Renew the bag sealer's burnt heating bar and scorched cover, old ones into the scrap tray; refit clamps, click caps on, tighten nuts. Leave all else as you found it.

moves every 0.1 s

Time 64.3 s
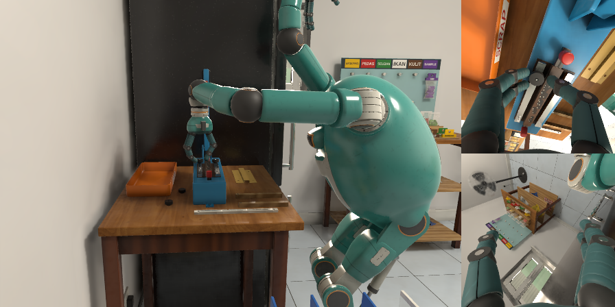C512 R590441620551571547428566478126t500425646i512574647m488574647e551471573 L473571552500600500595500531027t500523645i512478647m488478646e512521488

L500500499500561500500
L500500499500561500500t500497501i500505500m500503501
L500500500500560499500t500496501i500506500m500504501
L499500500500557499500m500504500
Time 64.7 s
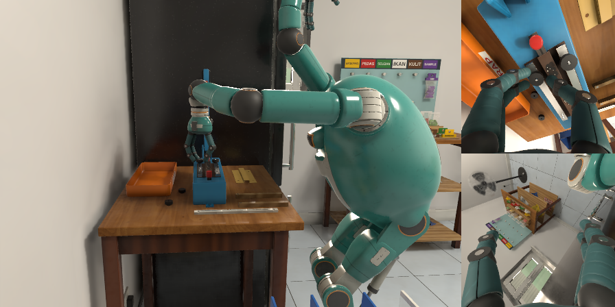C512 R590441620551572547428566478126t500425646i512574647m488574647e551471573 L473571552500600500583500445023t500521646i512481647m488480647e512521488

L499500500500536500500t500495500i500504500m500506500
Lt500496499i500503499m500503499
L501500500500502500500t500492497i500506498m500506498
Lt500487495i500511496m500510496
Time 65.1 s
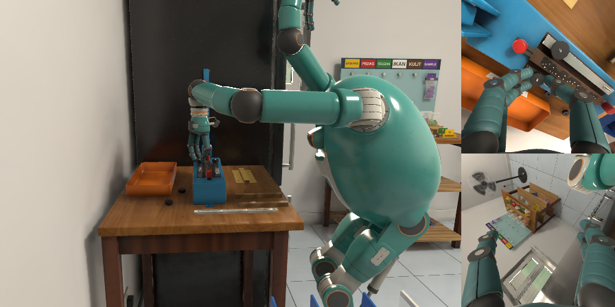C512 R590441620551571547428566478126t500425646i512574647m488574647e551471573 L473571552500600500562500421017t500517646i512484647m488483647e512521488

L500500500500496500500t500486494i500512496m500512496
L500500500500475500500t500486494i500512496m500512496
L501499500500453500500m500512496
L501499501500442500500t500491496i500508497m500508497
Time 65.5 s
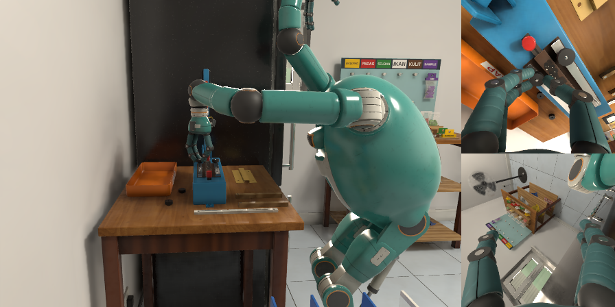C512 R590441620551571547428566478126t500425646i512574647m488574647e551471573 L473571552500600500585500447014t500516645i512486646m488484646e512521488

L500500501500439500500
L500499500499439500500t500489496i500509497m500510497
L500499500499439500500t500490496i500508497m500508497
L500500500500439500500t500489496i500509497m500509497
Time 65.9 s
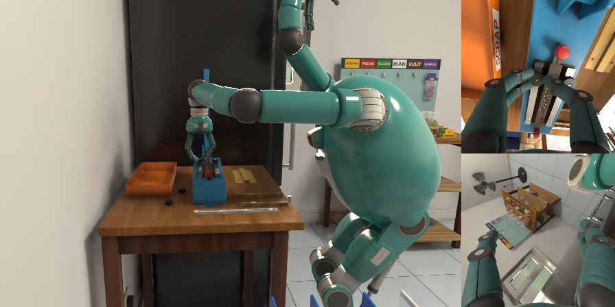C512 R590441620551571547428566478126t500425646i512574647m488574647e551471573 L473571552500600500594500533014t500516645i512486647m488484646e512521489

L500499500500439501500t500488495i500510496m500510496e500496500
L500499500499439500500t500486495i500511496m500512496
L500500500499439500500t500486494
L500500500500439500500m500511496
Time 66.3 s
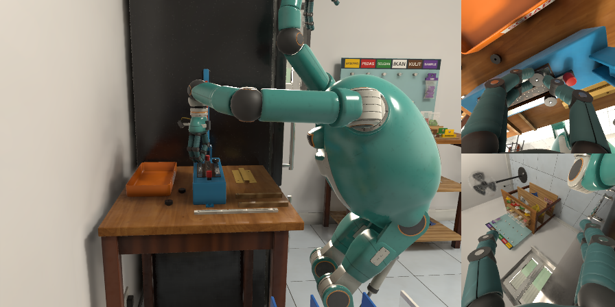C512 R590441620551571547428566478126t500425646i512574647m488574647e551471573 L473571552500600500532500595014t500516645i512486646m488484646e512520489

L500499499500439500500
L501499499500439500500
L501499499499439500500
L501500499499439500500
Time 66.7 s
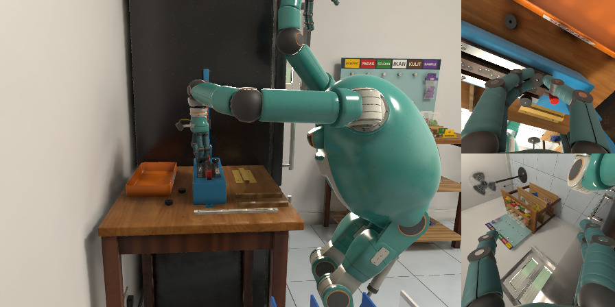C512 R589441620551571547428566478126t500425646i512574647m488574647e551471573 L472571552500600500445500584014t500516645i512486646m488485646e512520489

L501499500500440500500
L501499500500439500500
L501500500500439500500
L501499500499439500500
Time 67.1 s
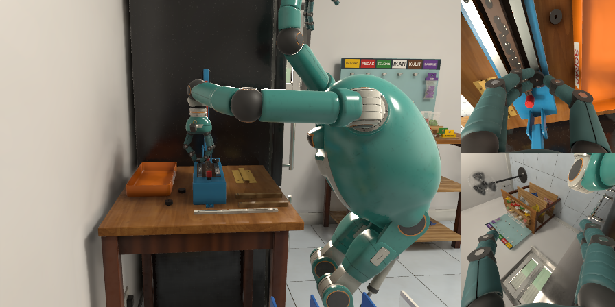C512 R590441620551571547428566478126t500425646i512574647m488574647e551471573 L472571552500600500400500509014t500516645i512486646m488485646e512520488

L501499500499439500500
L501500500500440500500
L501499500500440500500e500496499
L501499500500439500500
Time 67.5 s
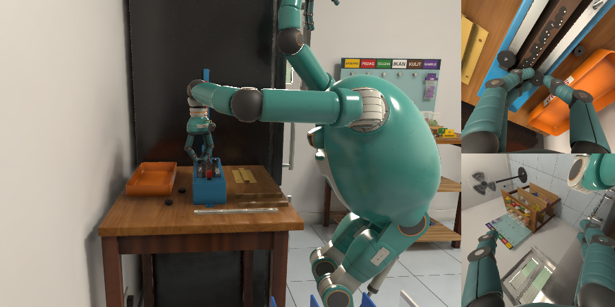C512 R590441620551571547428566478126t500425646i512574647m488574647e551471573 L472571551500600500423500437014t500516645i512486646m488485646e512520488

L501499500500439501500t500489496i500508497m500508497
L501499500500439501500t500496499i500503499m500503499
L501500500500443500500t500501500i500499500m500499500
L501500500500464500500t500502500i500498500m500498500
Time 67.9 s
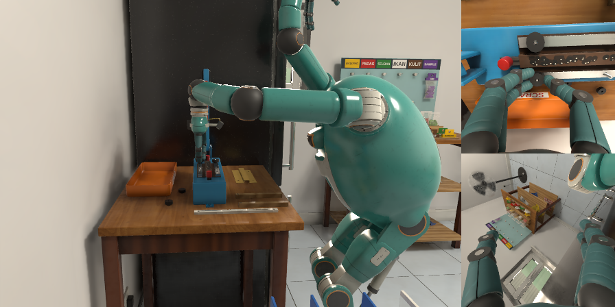C512 R590441620551572547428566478126t500425646i512574647m488574647e551471574 L473571551500600500511500401016t500517646i512486647m488484646e512519488

Lt500503500i500497500m500497500
L500500500500498500500t500504500i500495500m500496500
Lt500505500i500493500m500495500
L500500500500502500500t500503500
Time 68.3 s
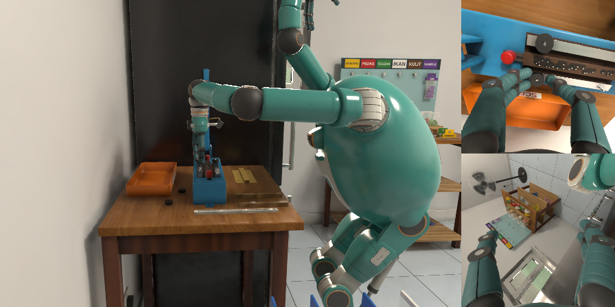C512 R590441620551572547428566478126t500425646i512574647m488574647e551471573 L473571551500600500523500403024t500521646i512481647m488480646e512519488

L500500500500520500500i500497500m500498500
L499500500500544500500
L499500500500557499500
L499500500500560499500
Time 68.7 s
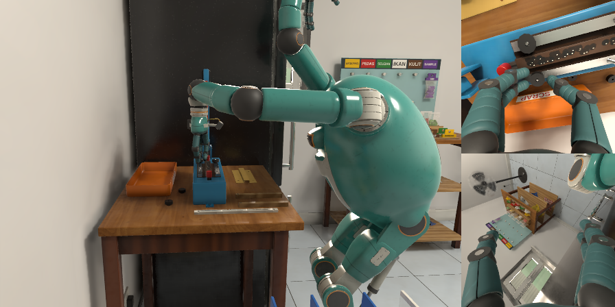C512 R590441620551571547428566478126t500425646i512574647m488574647e551471573 L473571551500600500470500405028t500523646i512478647m488478647e512519488

L500500501500561500500
L500500501500561500500
L500500501500561500500
L499500500500561500500
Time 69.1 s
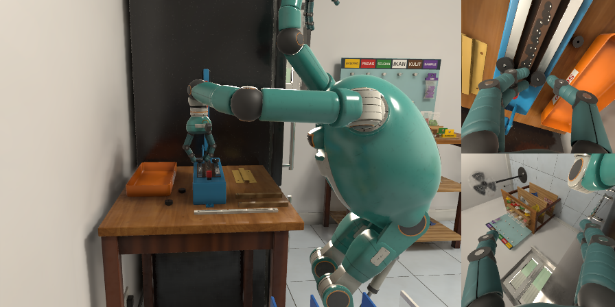C512 R590441620551571547428566478126t500425646i512574647m488574647e551471573 L473571552500600500411500454028t500523646i512478647m488478647e512520488

L500500500501561500500
L500500501501561500500
L500500501500561500500
L500500501500560500500
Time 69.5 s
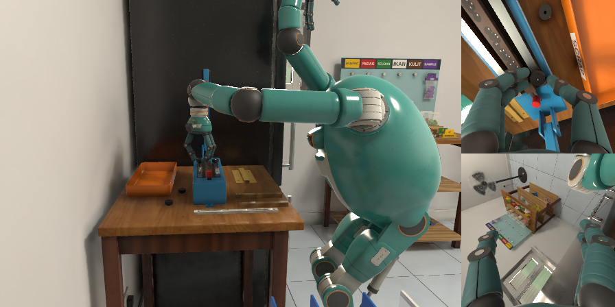C512 R590441620551571547428566478126t500425646i512574647m488574647e551471573 L473571552500600500414500551028t500523646i512478647m488478647e512520488

L501500500500561500500
L501500500500561500500
L501500500500561500500
L501500500500561500500
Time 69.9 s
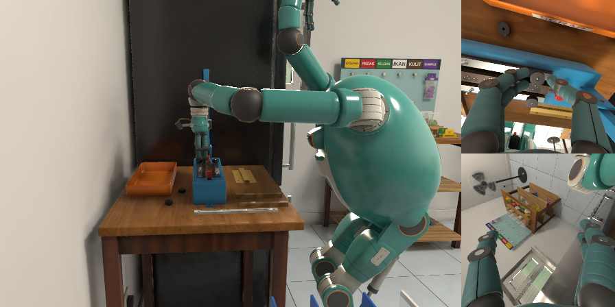C512 R590441620551571547428566478126t500425646i512574647m488574647e551471573 L473571552500600500486500599028t500523646i512478647m488478647e512520489

L501500500500561500500
L500500500500560499500
L500500500500561499500
L501500500501561500500
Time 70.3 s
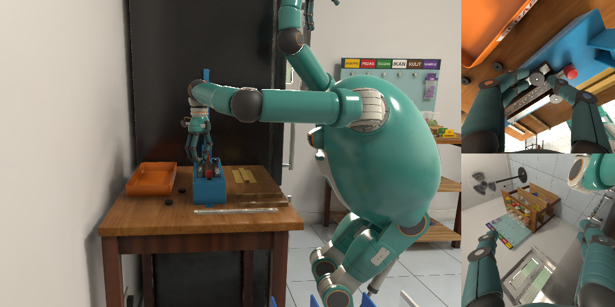C512 R590441620551571547428566478126t500425646i512574647m488574647e551471573 L473571552500600500569500572028t500523646i512478647m488478647e511520489

L501500499501561500500
L500500499500560500500
L500500499500560500500
L500500499500561500500t500497500i500503500m500502500
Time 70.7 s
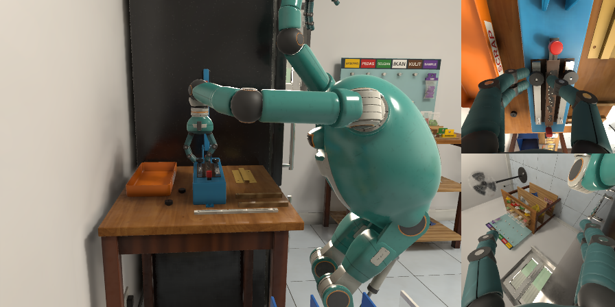C512 R590441620551571547428566478126t500425646i512574647m488574647e551471573 L473571552500600500600500491028t500523646i512478647m488478647e512521488

L500500499500561500500t500495500i500505500m500505500
L499500500500559499500t500495500i500505500
L499500500500541499500t500495500i500505500m500505500
L500500500500517500500i500504500m500505500
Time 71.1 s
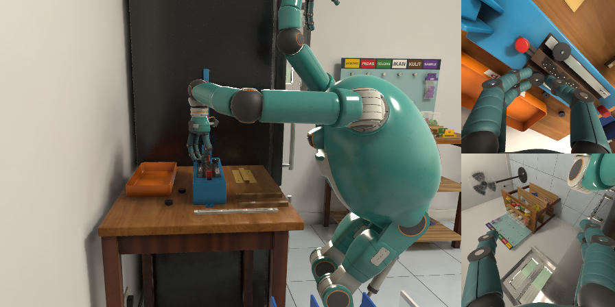C512 R590441620551571547428566478126t500425646i512574647m488574647e551471573 L473571552501600500564500423019t500518646i512483647m488482647e512521488

Lt500495498i500503499m500503499
L500500500500500500500t500490495i500507497m500507497
Lt500485493i500511495m500510495
L500500500500498500500
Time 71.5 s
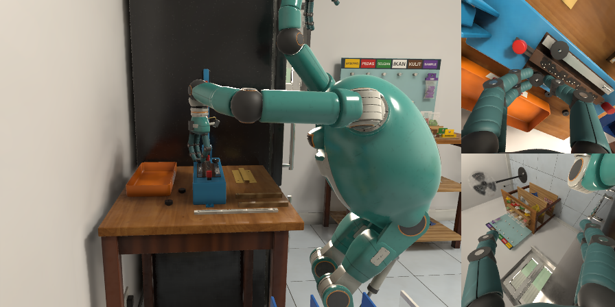C512 R590441620551571547428566478126t500425646i512574647m488574647e551471573 L473571551500600500561500421016t500517645i512484646m488483646e512521488

L500499500500480500500m500511496
L500499500500456500500i500510497
L500499501500443500500
L500499501500440500500
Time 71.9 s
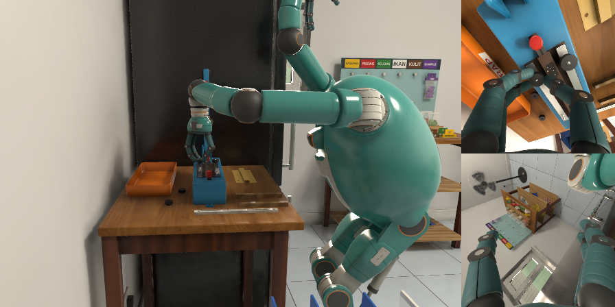C512 R590441620551571547428566478126t500425646i512574647m488574647e551471574 L473571552500600500588500453015t500516645i512485646m488483646e512521488

L500499500499439500500
L500499500499439500500
L500499500499439501500
L500499500500439501500e500496499
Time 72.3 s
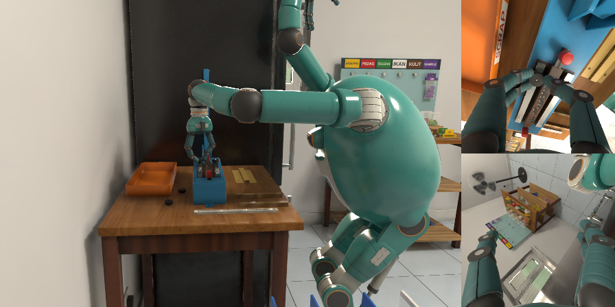C512 R590441620551572547428566478126t500425646i512574647m488574647e551471573 L473571552501600500592500540015t500516645i512485646m488483646e511521489

L500499500500439500500
L500499499500439500500
L500499499499439500500
L501499499499439500500
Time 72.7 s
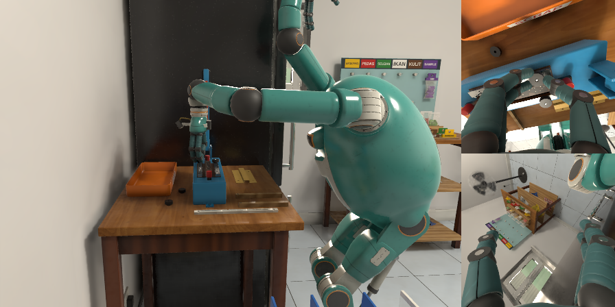C512 R590441620551572547428566478126t500425646i512574647m488574647e551471574 L473571552500600500515500599015t500516645i512485646m488483646e511520489

L501499499500439500500
L501499499500440500500
L501499499500439500500
L501499500499439500500
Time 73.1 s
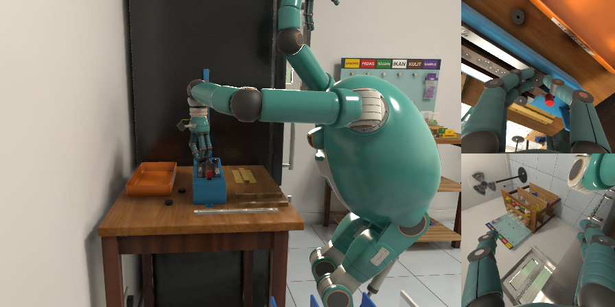C512 R590441620551571547428566478126t500425646i512574647m488574647e551471574 L472571552500600501431500573015t500516645i512486646m488484646e512520488

L501499500499440500500
L501499500500440500500
L502499500500439500500
L502499500500439500500
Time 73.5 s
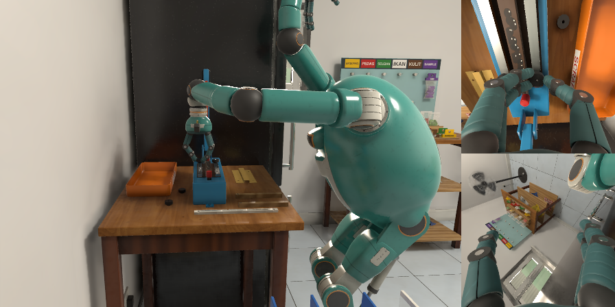C512 R590441620551571547428566478126t500425646i512574647m488574647e551471574 L472571552500600500400500492015t500516645i512486646m488484646e512520488

L501499500500439500500
L501499500500439500500
L501499500500439500500
L501499500500439500500t500488495i500508497m500509497
